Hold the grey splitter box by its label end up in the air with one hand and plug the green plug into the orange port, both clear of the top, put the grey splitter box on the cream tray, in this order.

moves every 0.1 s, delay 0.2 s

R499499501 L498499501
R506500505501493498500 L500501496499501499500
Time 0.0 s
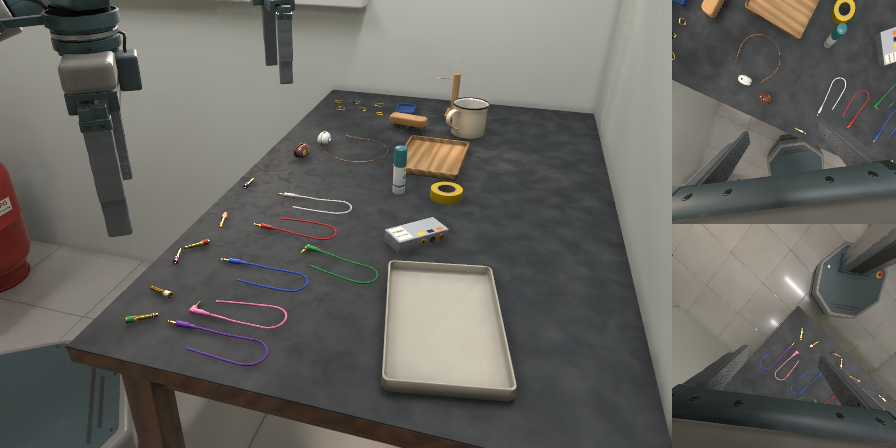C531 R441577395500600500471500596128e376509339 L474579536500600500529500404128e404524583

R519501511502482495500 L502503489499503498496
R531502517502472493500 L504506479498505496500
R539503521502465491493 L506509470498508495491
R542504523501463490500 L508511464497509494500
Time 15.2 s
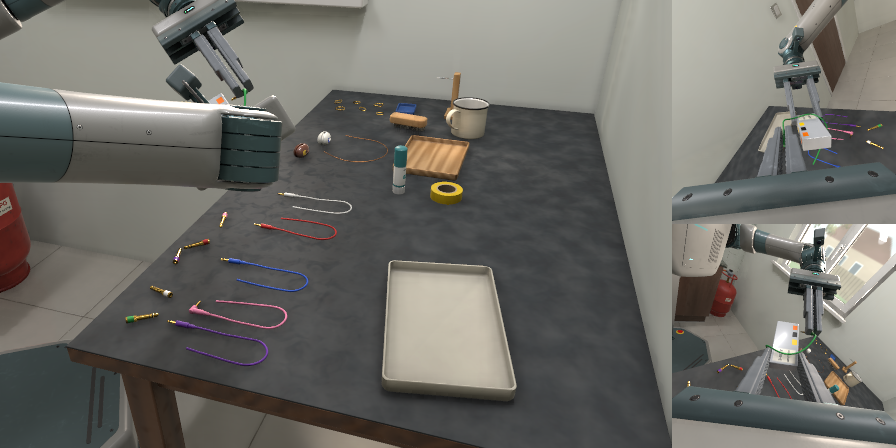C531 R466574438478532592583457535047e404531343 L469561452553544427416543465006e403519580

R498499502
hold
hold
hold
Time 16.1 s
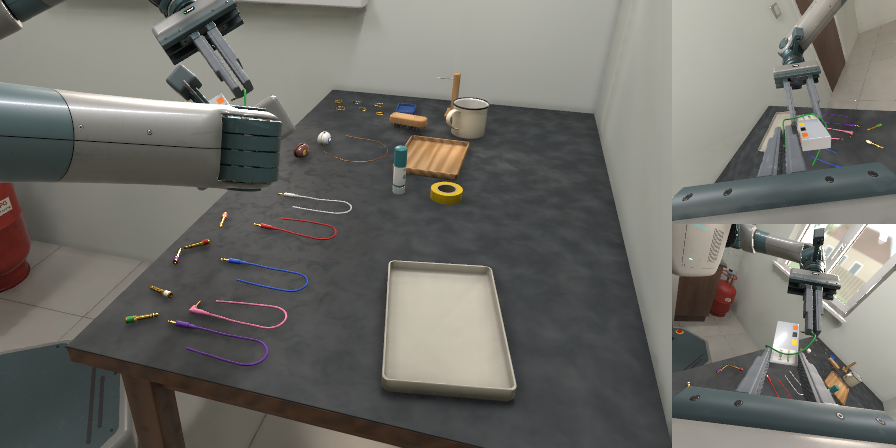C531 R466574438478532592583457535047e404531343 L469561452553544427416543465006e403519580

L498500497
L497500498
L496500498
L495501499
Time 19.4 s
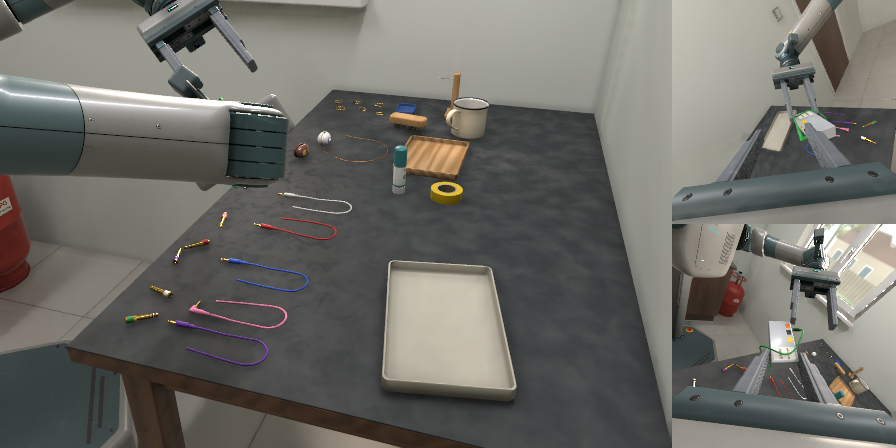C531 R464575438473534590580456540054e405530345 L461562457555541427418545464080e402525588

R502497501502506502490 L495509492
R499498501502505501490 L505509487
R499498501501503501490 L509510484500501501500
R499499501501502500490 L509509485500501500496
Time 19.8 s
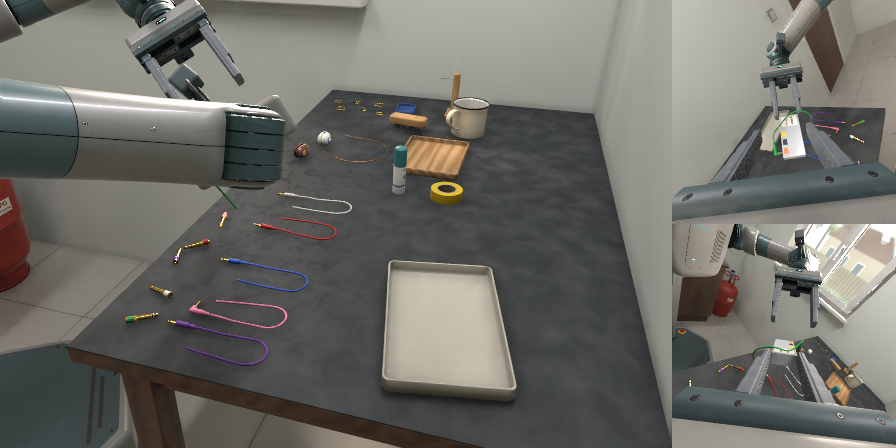C531 R465574438478532592583457535047e404531343 L458566455553542426417544465082e404528587

L506506490
L502503494
R498498501500499500500
hold
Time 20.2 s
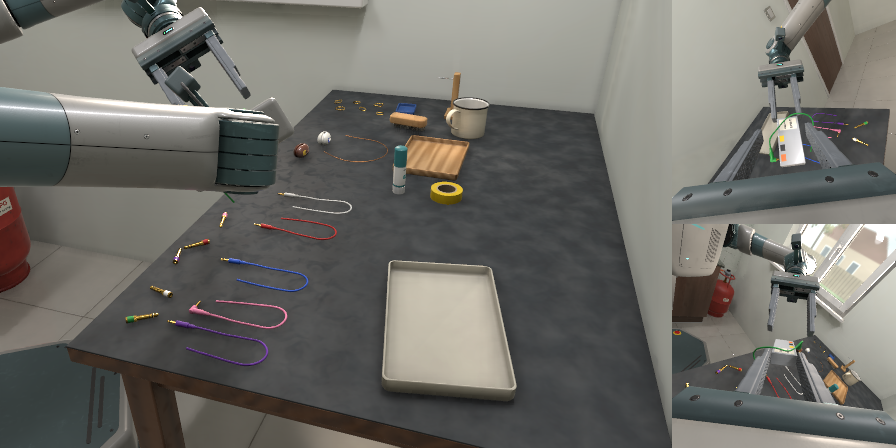C531 R466574438480532593584457533047e403532343 L460569451552543426416543466078e406530583

hold
L499499500500500500460
L499499500500500500460
L499499501500500500460
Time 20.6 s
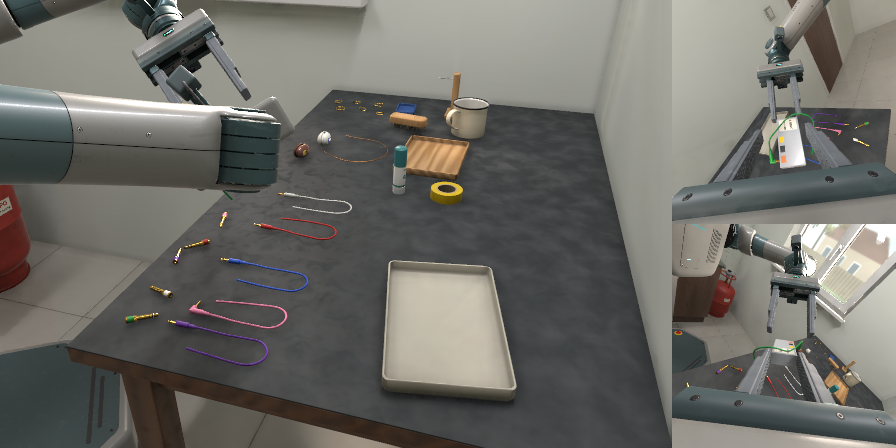C531 R466574438479532592584457534047e404531343 L461569451552542426417543466078e406531583

L498499501500500500460
L498499501500500500462
hold
hold
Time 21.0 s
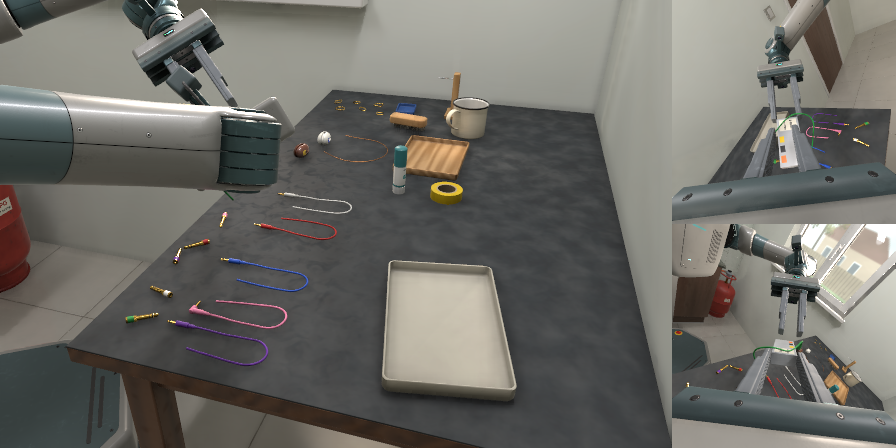C531 R466574438479532592584457534047e404531343 L461569451552543426416543466000e406530583

hold
hold
hold
hold
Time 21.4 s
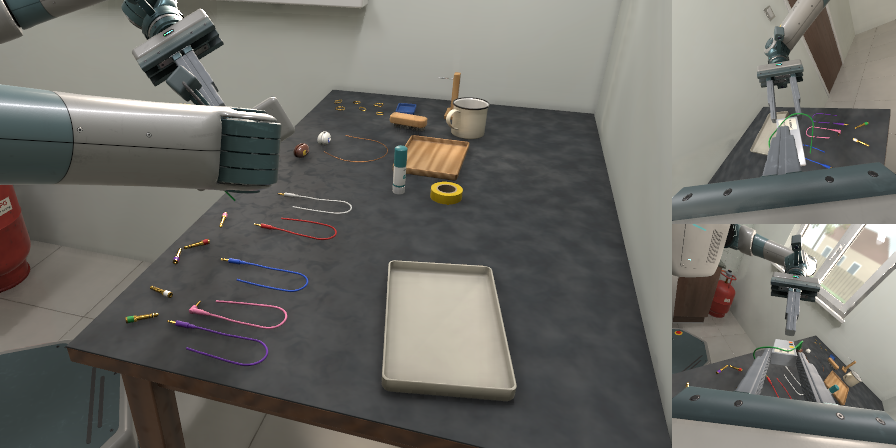C531 R466574438479532592584457534047e404531343 L460569451552543426416543466000e406530583

L496502511500500500540
L493507522500500500540
L492515530500500500540
L493522532500500500522
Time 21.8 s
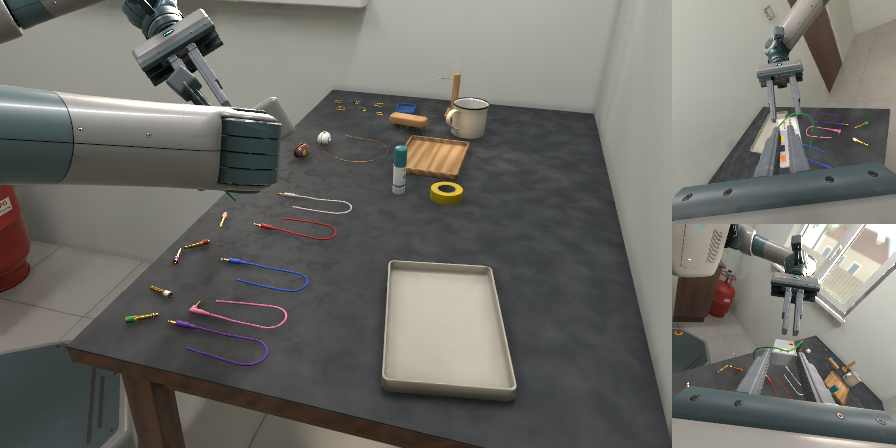C531 R466574438479532592584457534047e404531343 L460569452552543426416543466040e405531585

L495526527
L497525520e496520517
L498518513e498514509
Le499506504
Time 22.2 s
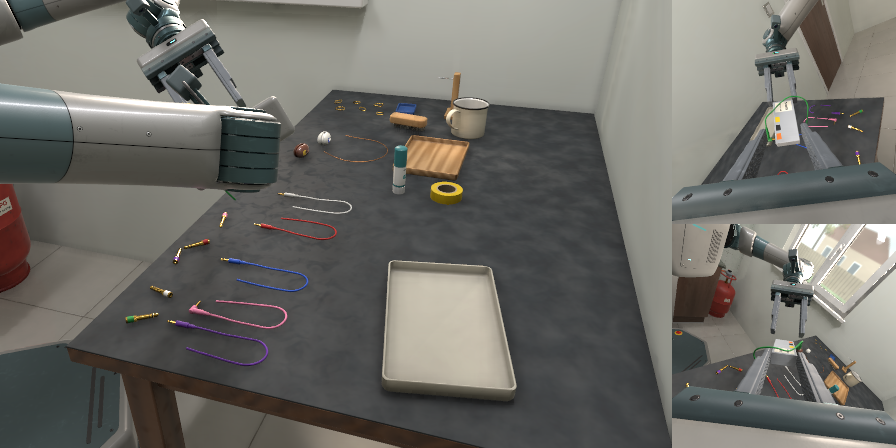C531 R466574439479532592584457534047e404531343 L459577461552543426416543466062e403537593

hold
hold
hold
hold
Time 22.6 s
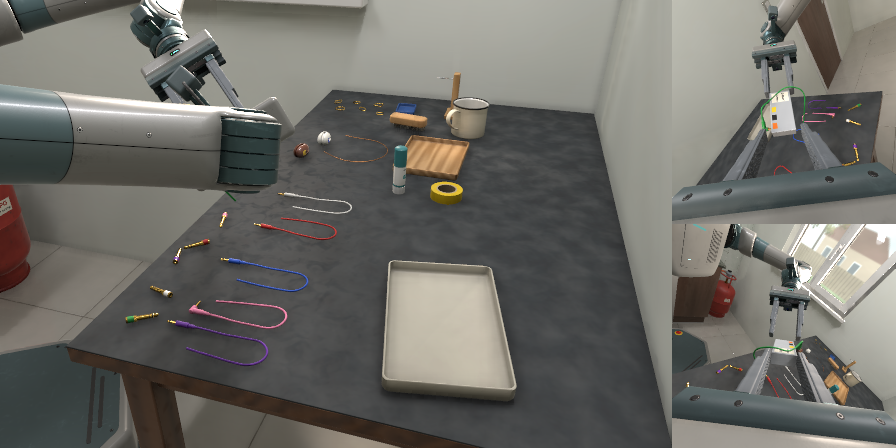C531 R466574438479532592584457534047e404531343 L458579463552543426416543466062e403539594

L502502496500499500497
L505505492500499500496
L506507490
L506505491
L503503494
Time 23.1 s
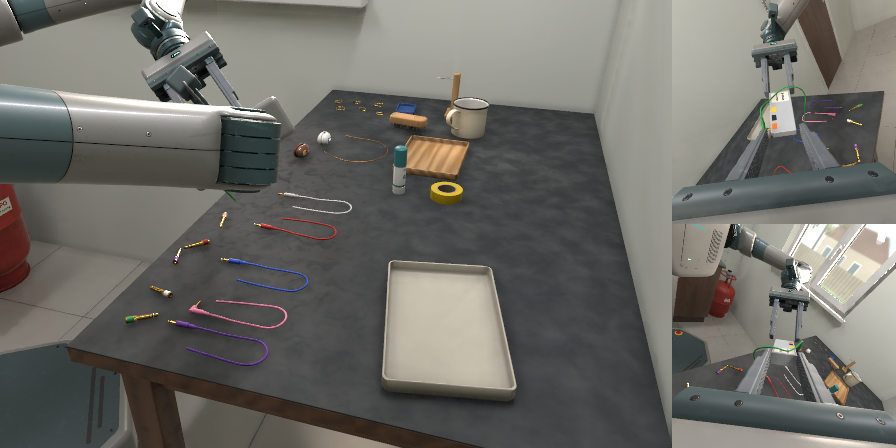C531 R466574438479532592584457534047e404531343 L460580461552543427417543466058e404540592

hold
hold
L499499500500500500497
hold
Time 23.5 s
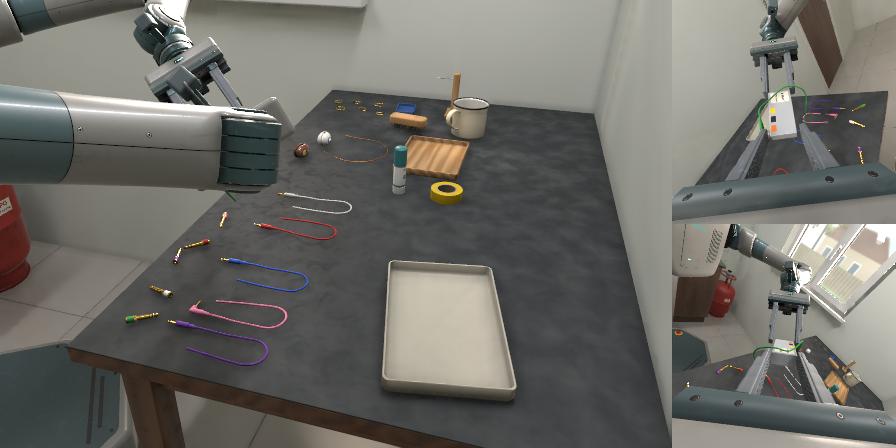C531 R466574438479532592584457534047e404531343 L461581459553543427417543466058e405541591

L499499501500500500460
L499499501500500500460
L498499501500499499490
L498499501500500499490
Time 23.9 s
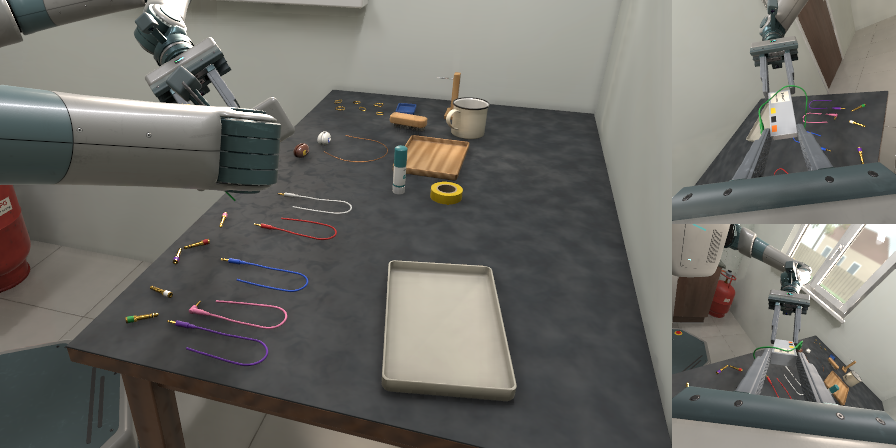C531 R466574438479532592584457534047e404531343 L461581459552543427417543466047e405541591

L498499501500500500490
R499498500500500500500 L499499501500500500500
hold
hold
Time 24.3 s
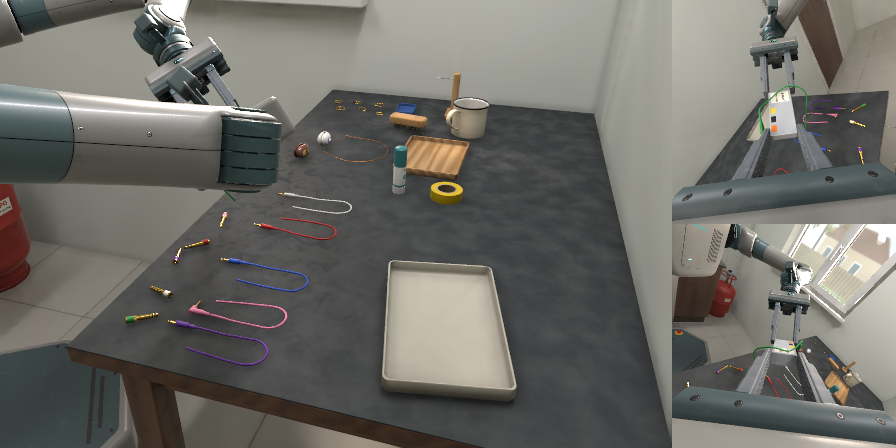C531 R466574438479532592584457534047e404531343 L461581459553543427417543466048e405541591

hold
R498499501500500500510
R498499500500500500509
hold
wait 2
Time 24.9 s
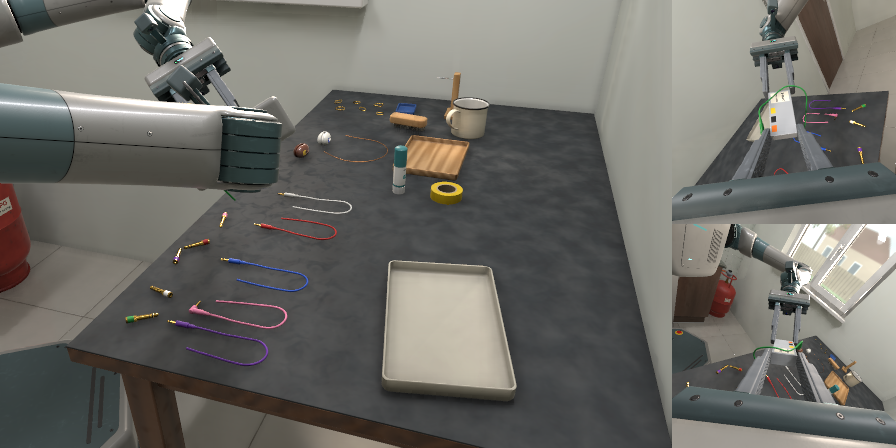C531 R466574438479532592584457534047e404531343 L461582459553543427417543465048e405542591

hold
R498499501499500499500
R498500504493503497500
R498502507487506494500
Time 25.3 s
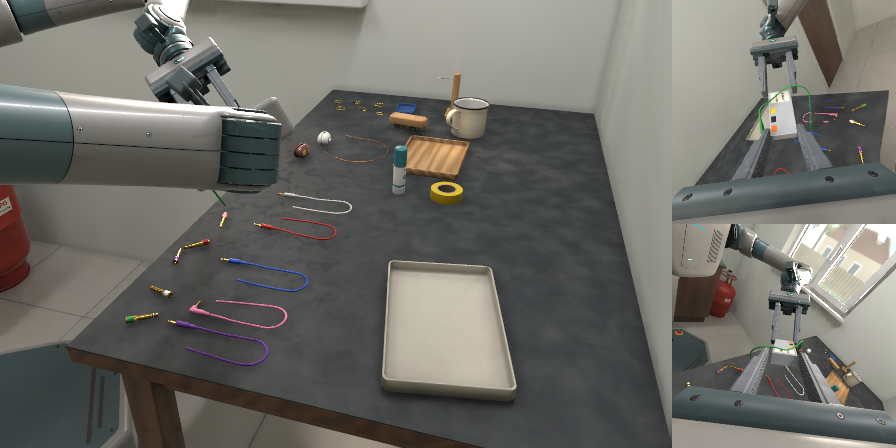C531 R466574438479532592584457534056e404531343 L461582459553543427417543466048e405541591

R498503508482509492500
R498503509480510491500
R498502508479511491500e484464504
R498502507479511491500e485456509
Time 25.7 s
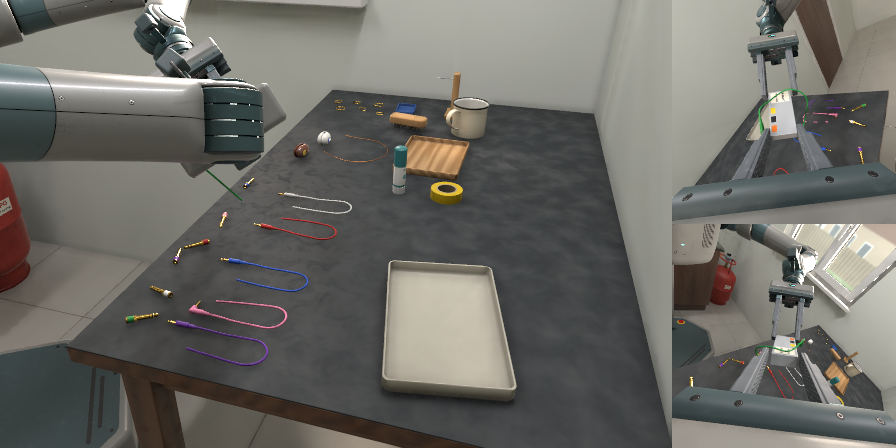C531 R465575440488547588583457535056e400527342 L461582459553543427417543466048e405541591

R498502506479511491500
R498502505479511491500
R499501504478511491500
R499500503479511491500
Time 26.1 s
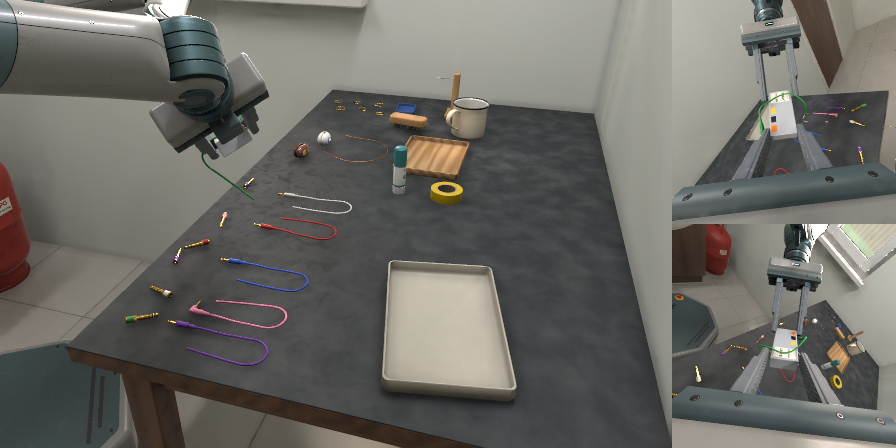C531 R465577442502565576583457535056e395513345 L461582459553543427417543466048e405541591

R498499502485508493500
R498499501491505496500
R498499500496502498500
hold
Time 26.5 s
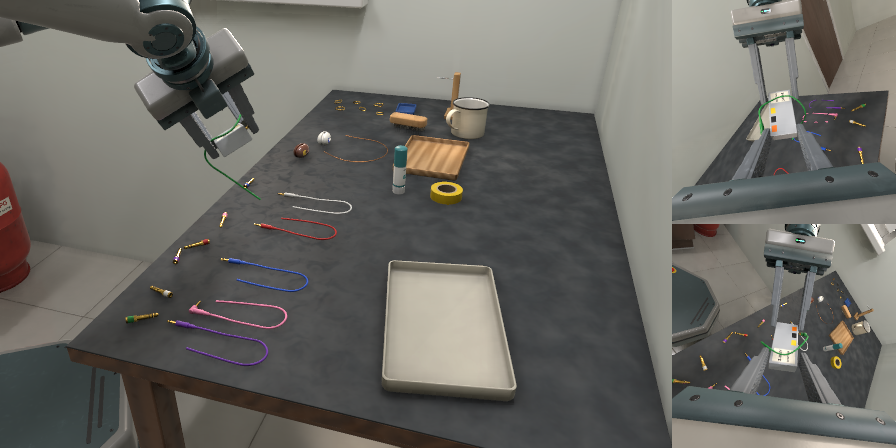C531 R465577443514577562583457534056e391497353 L461582460553543427417543465048e405541591

hold
hold
hold
R499498501500500500460
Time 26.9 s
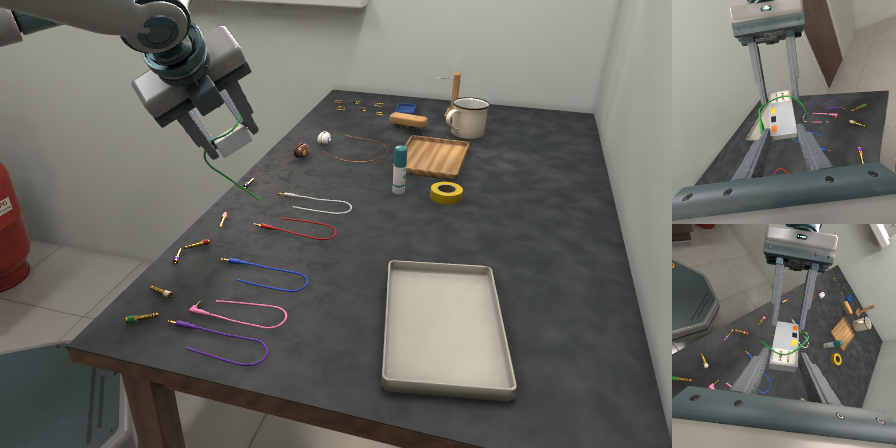C531 R465577443515578561583457535056e390496354 L461582459553543427417543466048e405541590

R499499500500500500460
R499499500500500500460
R499499500500500500490
R498499500500500500490
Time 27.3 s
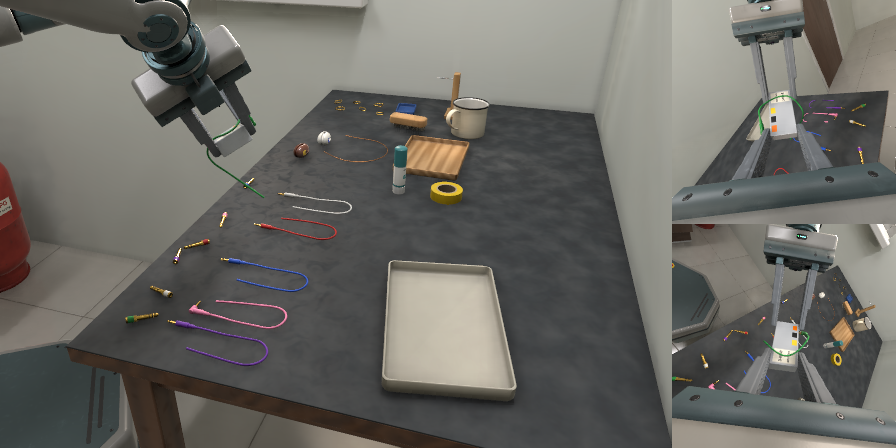C531 R465577443515578561583457535047e390496354 L461582459553543427417543466048e405541590

R498499501500500500490
hold
hold
hold
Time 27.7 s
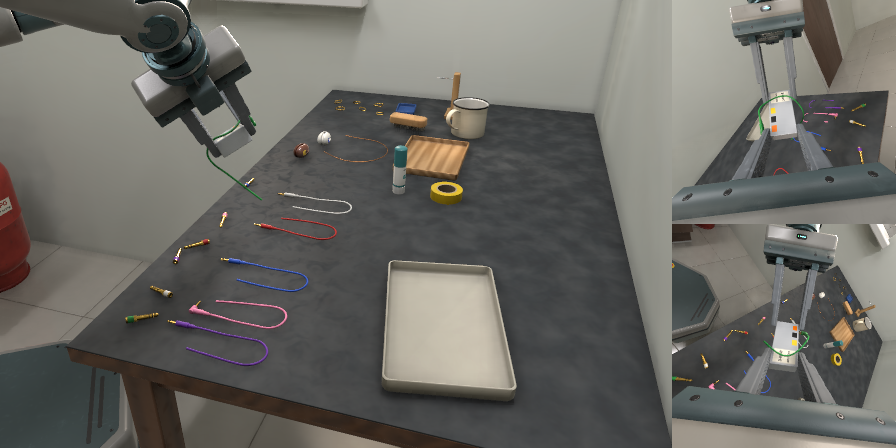C531 R465577443515578561583457535047e390496354 L461582459553543427417543466048e405541590

hold
hold
hold
hold
hold
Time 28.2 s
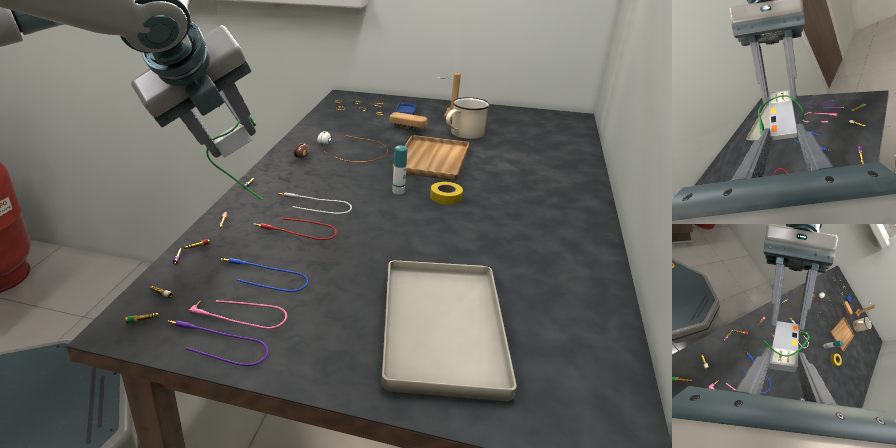C531 R465577443515578561583457535047e390496354 L461582459553543427417543466048e405541590

L498498501500500499535
hold
hold
R499498500
L500498500
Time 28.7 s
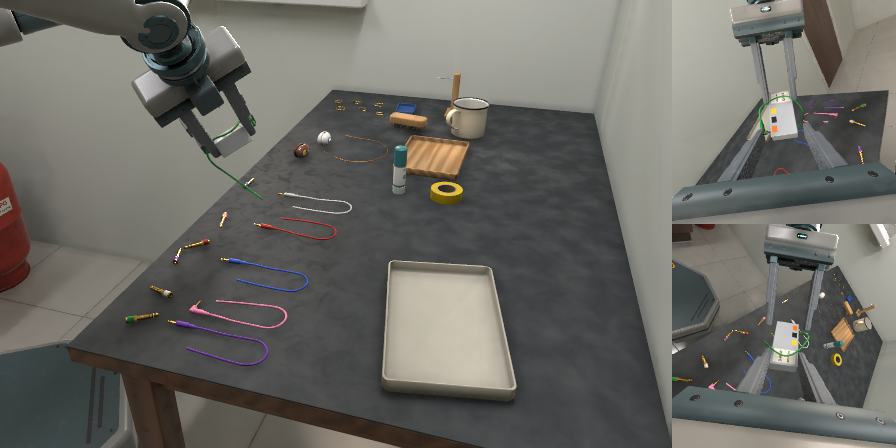C531 R465577443515578561583457535047e390496354 L461581459553543427417544466083e405541591

L503495500
L507493499
L508495496
L508499493500500501496
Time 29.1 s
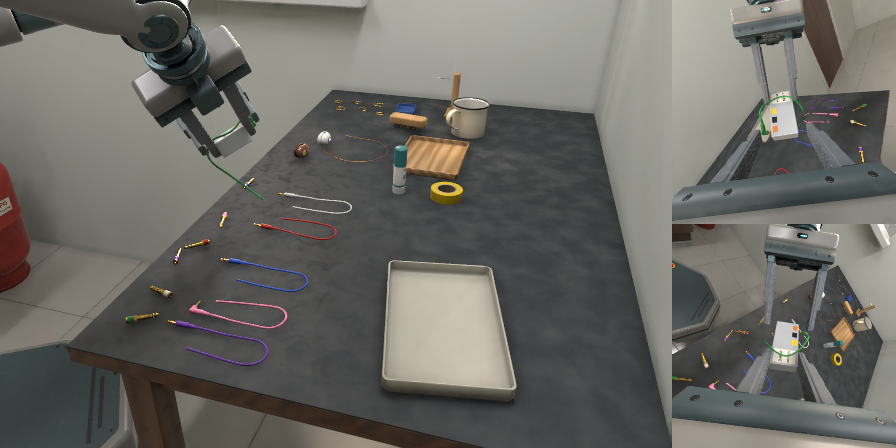C531 R465577443515578561583457535047e390496354 L462581459553543427417544466083e405540590

L505502493
L503502494
hold
hold
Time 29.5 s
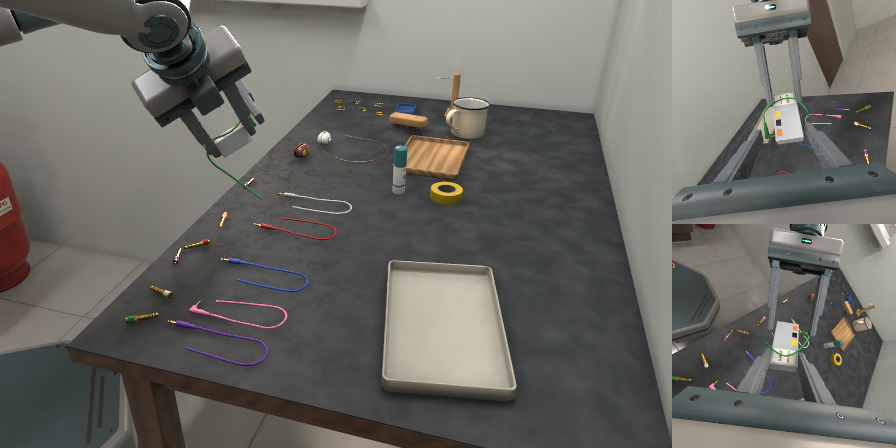C531 R465577443515578561583457535047e390496354 L464581457552544427417543466079e406539588

hold
L498499500500500499460
L498499500500500499460
L498499500500500500460
R498499501 L499499501499499500460
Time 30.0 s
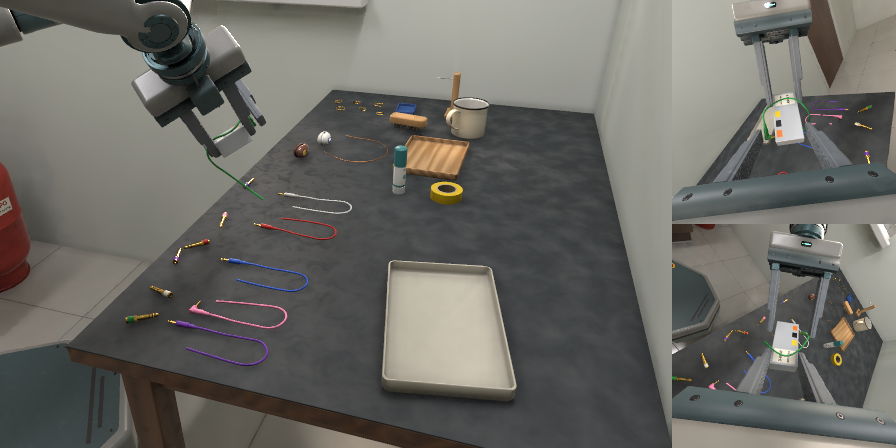C531 R465577443515578561583457535047e390496354 L464581457553544427417543466066e406540587

L500499501499499500460
L500499501499500500460
hold
L499498501500500500500
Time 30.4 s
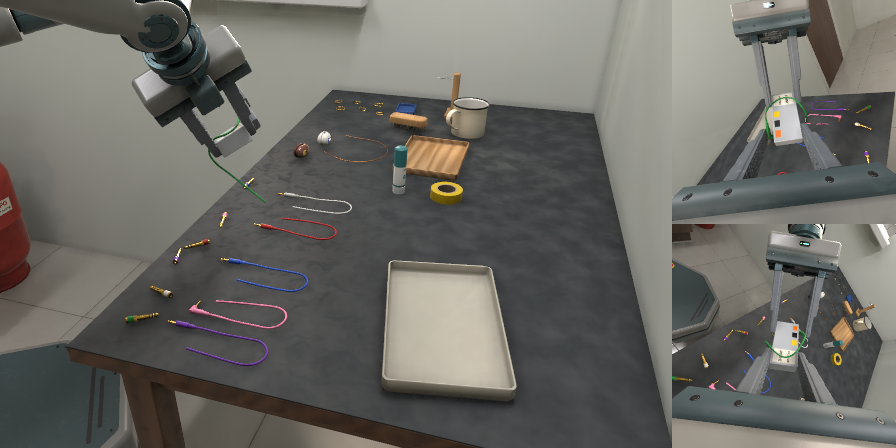C531 R465577443515578561583457535047e390496354 L464581457553543427417543466062e406540587

L499498501
hold
hold
hold
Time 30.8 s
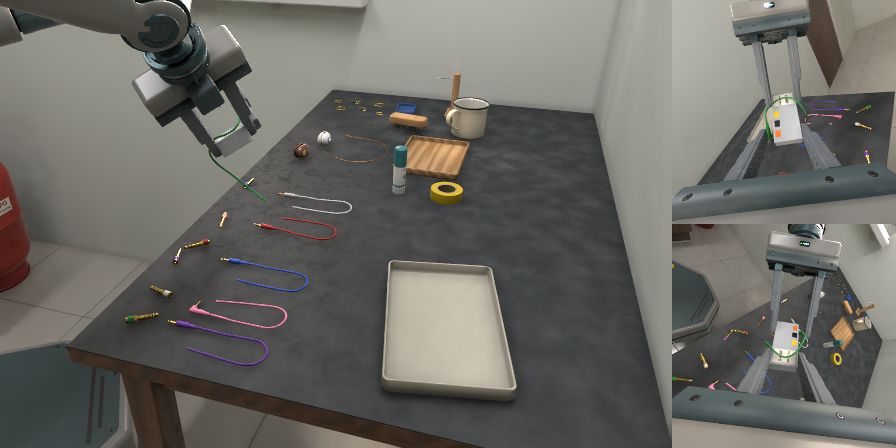C531 R465577443515578561583457534047e390496354 L464581457552544427417543466062e406540587

hold
hold
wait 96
L499499501500499500515
hold
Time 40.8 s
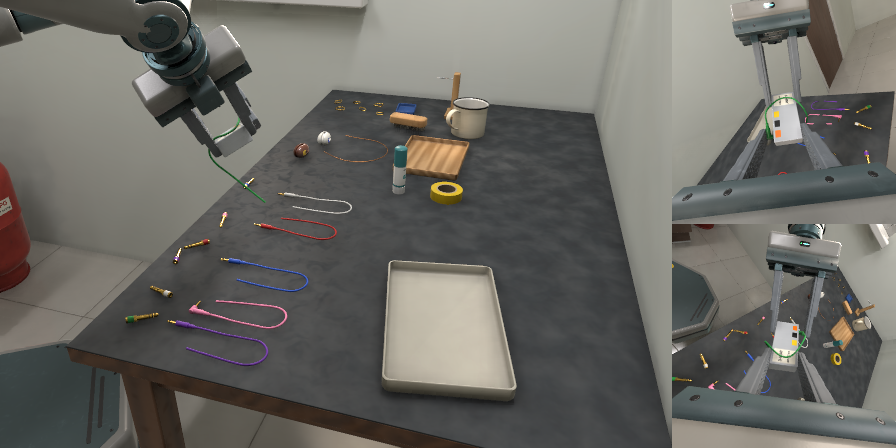C531 R465577443515578561583457534047e390496354 L464581457552544427417543466062e406540587

hold
L498499500
L497498502
L494495507
L490491513
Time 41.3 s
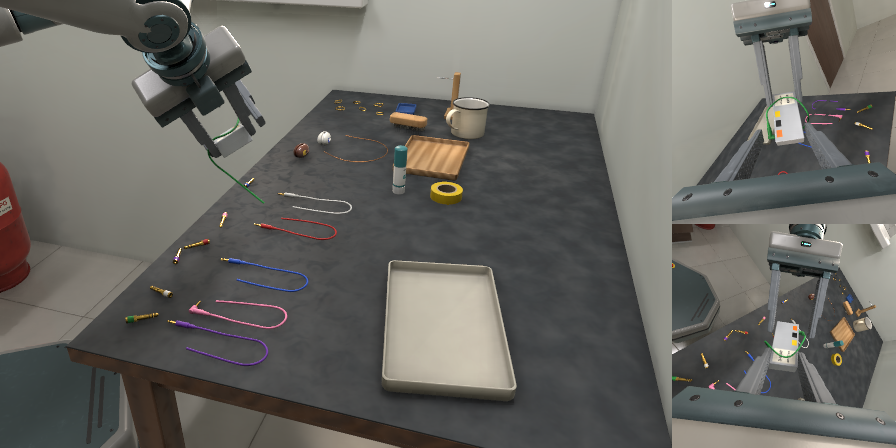C531 R465577443515578561583457535047e390496354 L464581457553544427417543465077e406540587

L485487520
R503499501500502500500 L481484526
R514500501499507501500 L476482532
R525502501499512503500 L475482536
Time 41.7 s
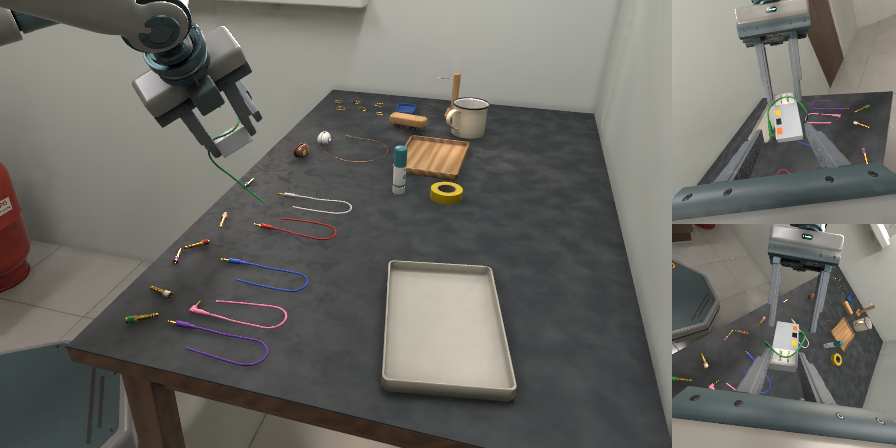C531 R465577443515578561583457535047e390496354 L462579461553544427417543465077e404537592

R533503501498518504500 L475483540
R535504501499522505500 L477485539
R535503500499525505500 L480488535
R535503499499526505500 L484491527
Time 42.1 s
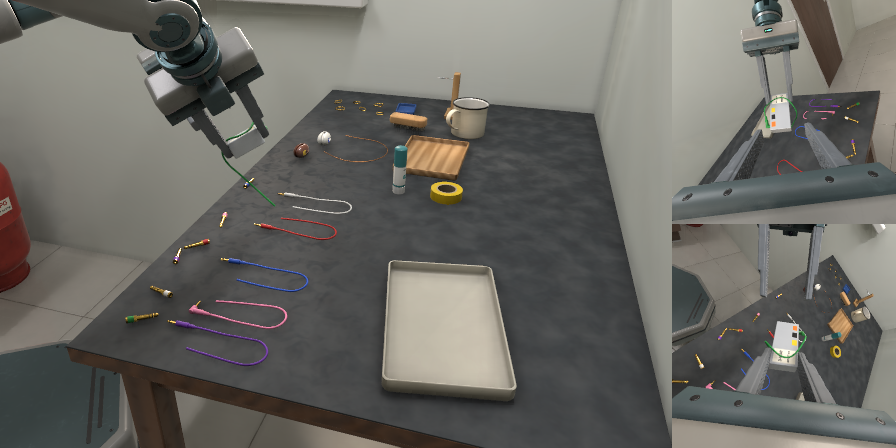C531 R473578443520579558588460524047e395491360 L455574471553543427417543465077e396533603

R535503499500527504500 L490495517
R536504499500527504500e517484535
R536504498501527503500e518490531
R535505497502527503500e518494527
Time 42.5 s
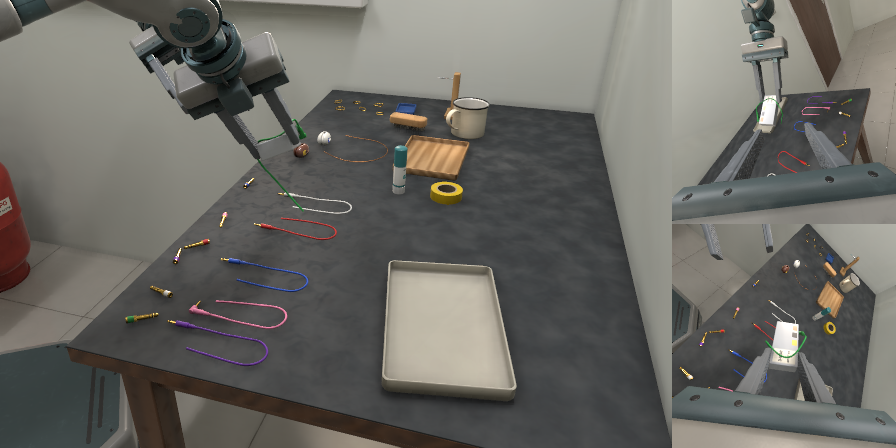C531 R484579443530581550594466500047e399484371 L450571479553543427417543465077e391531609

R535505497503527502500e518495527
R534505496503527502500e519496528
R534506496503526501500e519496530
R533507494504526501500e520498530
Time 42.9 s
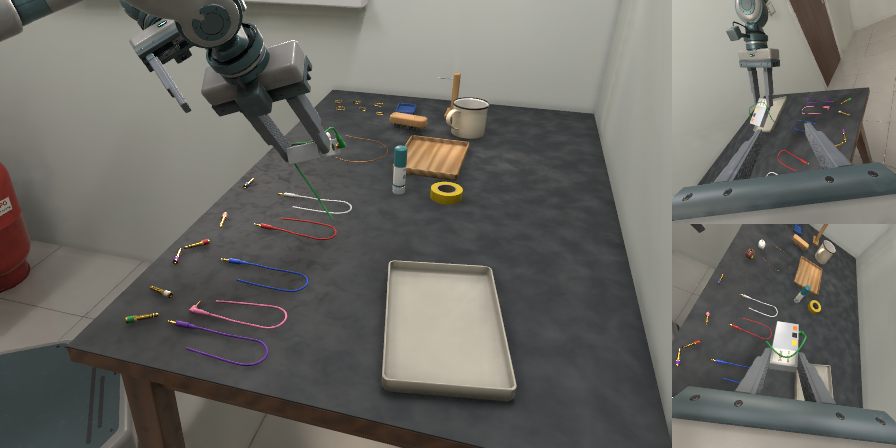C531 R495582442540582542591469472047e404482379 L451571480553544427417543465077e390530609

R533508493505526500500e520502526
R532509492505526500500e521507519
R531510491506526499500e521511513
R529511489506526499500e521513510
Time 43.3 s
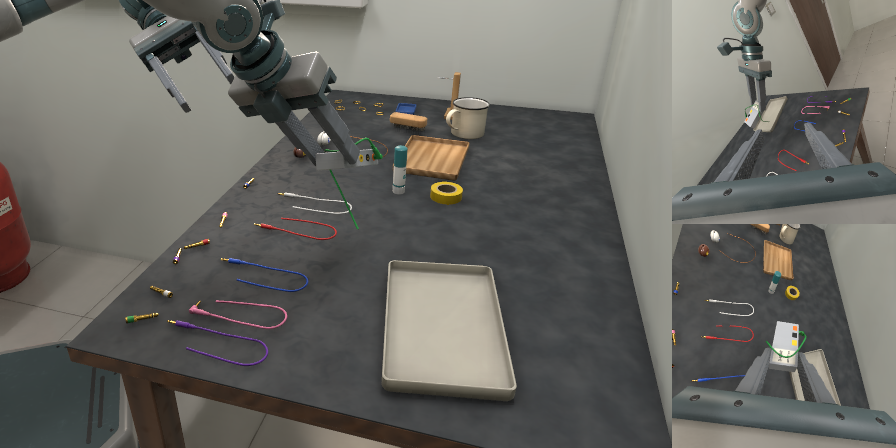C531 R506584440549581533580472447047e409482387 L450571480553544427417543465077e390530609

R527512488507525498500e520514509
R526513486507525498500e520515508
R524514485508525497500e519516506
R523516483508525496500e520523496
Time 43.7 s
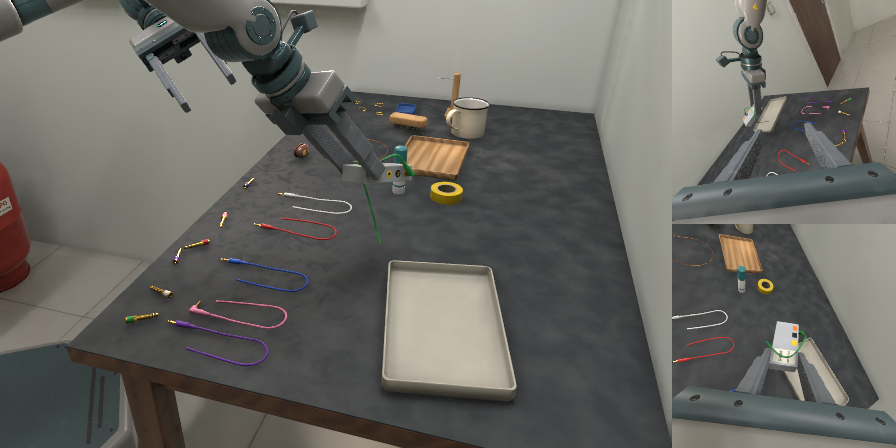C531 R515588436557579523563476426047e415486389 L450571480553544427417543465077e390530609

R521517481508526495500e520535480
R520518479509526495500e519547464
R518518476510526494500e517553459
R515518474510525493500
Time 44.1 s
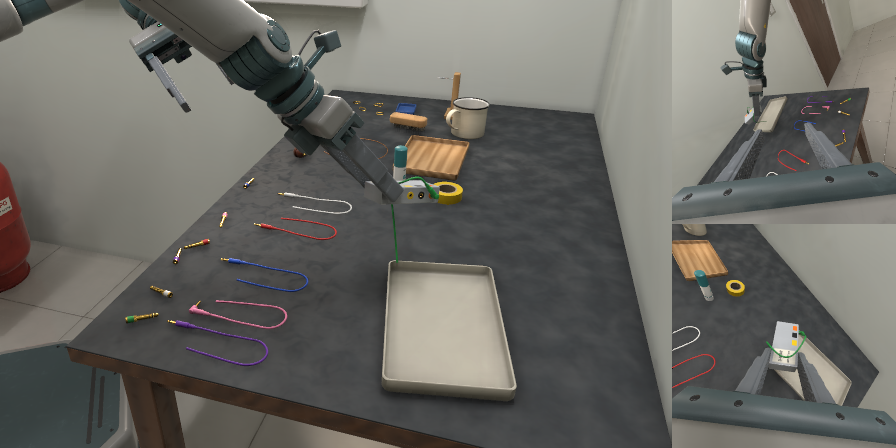C531 R522594431564576513541481411047e420494385 L450571480553544427417543465077e390530609

R512518474510524492500
R508518475510524492500 L498498501
R506519475511524491500
R505522472510522492500e509534486
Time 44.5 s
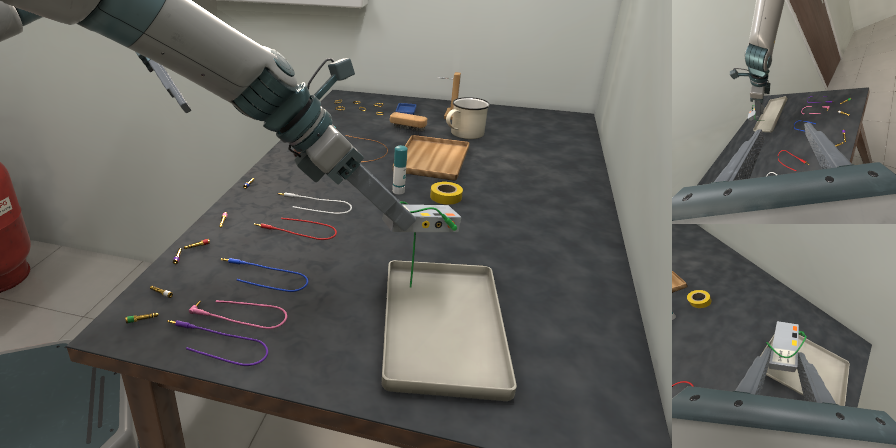C531 R527601423570571503515489402047e424508375 L450571480553544427417543465077e390530609

R505530466508516493500e507534485
R506537460505510495500
R505543457
R505545458
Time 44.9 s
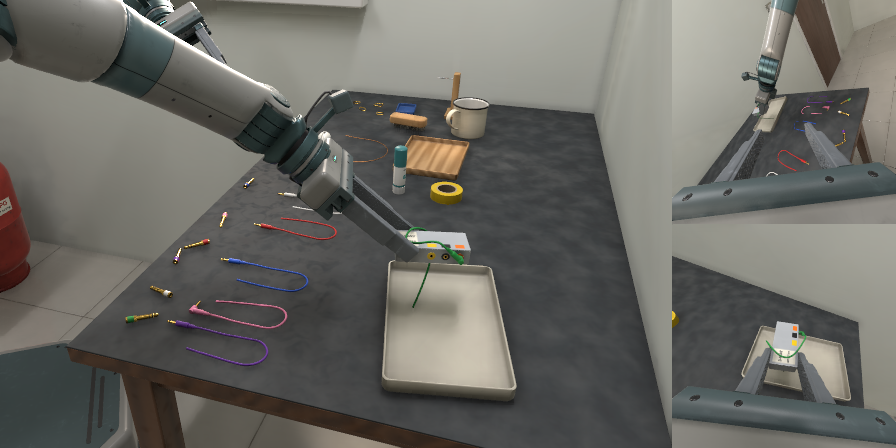C531 R529608415575566493493498400047e425519369 L450571480553544427417543465077e390530609

R503541467
R502534477500501500500
R500525487
R499516495
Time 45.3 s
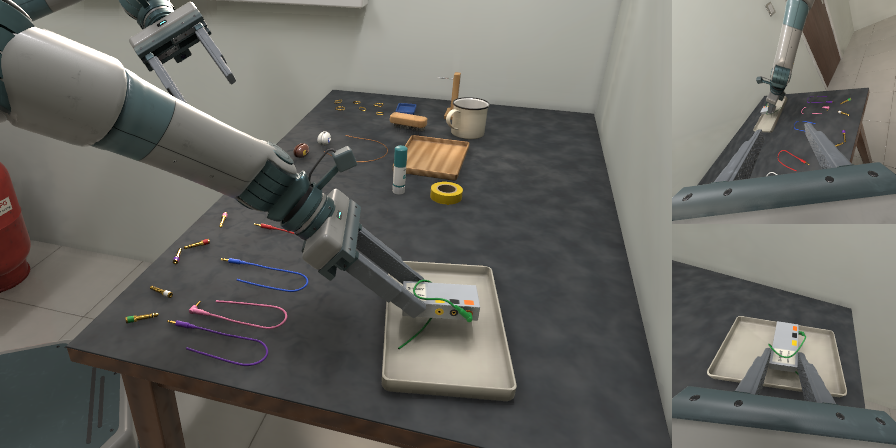C531 R531622402576565492490500400047e426529364 L450571480553544427417543465077e390530609

hold
hold
hold
hold
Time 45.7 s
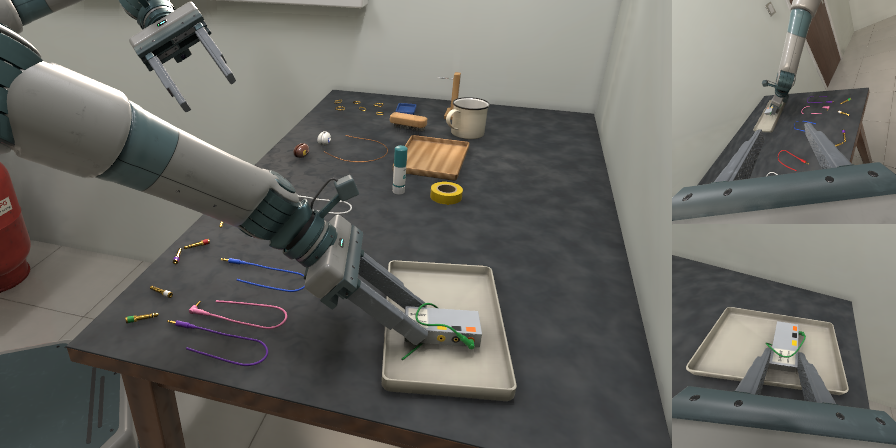C531 R531627400576564492490500401047e426532363 L450571480553544427417543465077e390530609

hold
hold
hold
L500499500
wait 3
R498503499500500501512
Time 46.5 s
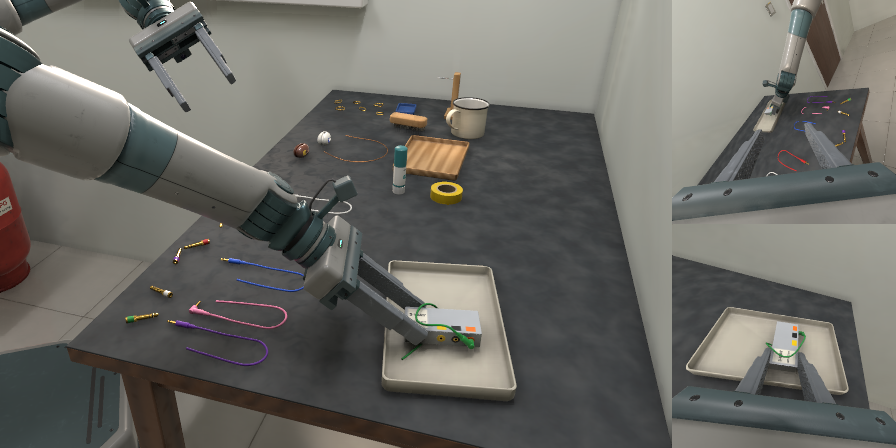C531 R531627400577564492490500401047e426532363 L450571480553544427417543465077e390530609

hold
hold
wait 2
L499500500
hold
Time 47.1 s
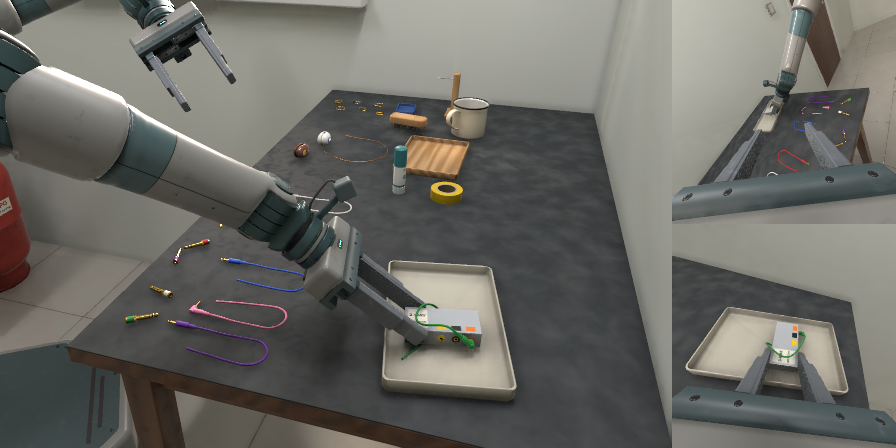C531 R531628400576564492490500401059e426533363 L451571480553544427417543465077e390530609

R493494502
R486488502
R474478503e485486488
R464469505500500500503e478481483
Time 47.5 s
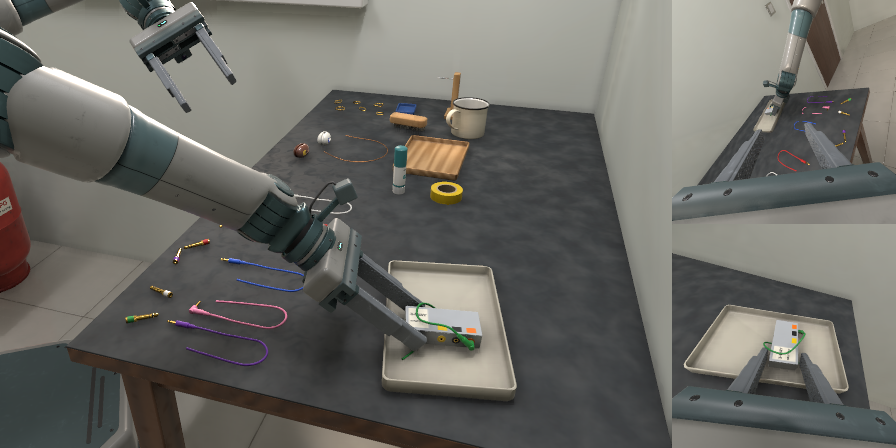C531 R530627400576564492489500401059e425532362 L451571480553544427417543465077e390530609

R457463505e473480479
R454460506500500500517e470481477
R456462505e471484479
R461467505
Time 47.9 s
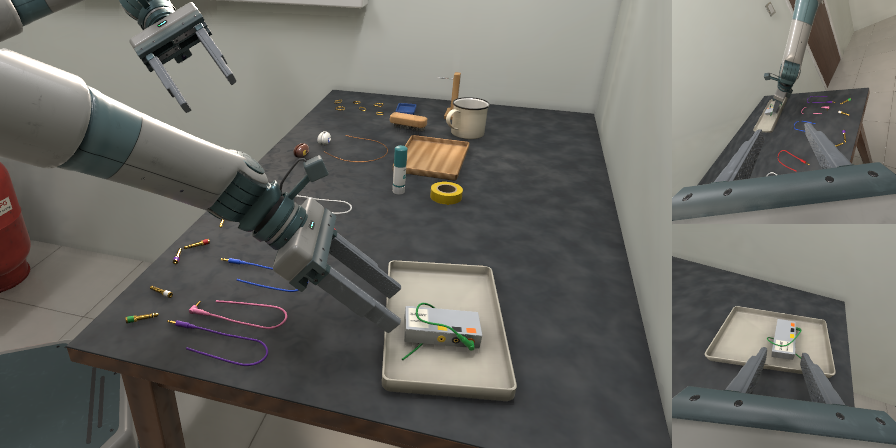C531 R519617401576564492490500401079e417527356 L451571480553544427417543465077e390530609

R471476504
hold
hold
hold
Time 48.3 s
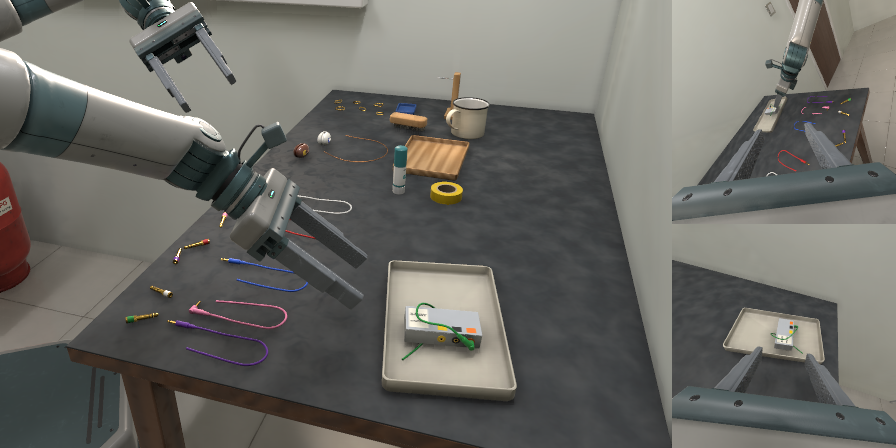C531 R509609403576564492490500401079e410524351 L451571480553544427417543465077e390530609

R498498500
hold
hold
hold
